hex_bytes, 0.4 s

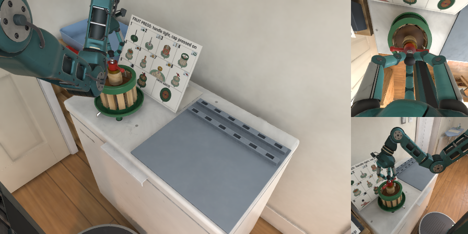R -238 519 860, 0 100 0, 42 0 -91, 21, tips 0 -18 152, 16 9 152, -17 10 152. Base. Camera 789, 1 71 71, 100 -1 0

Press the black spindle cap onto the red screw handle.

7FE804828800800800F54800800800800800800800800800800800800
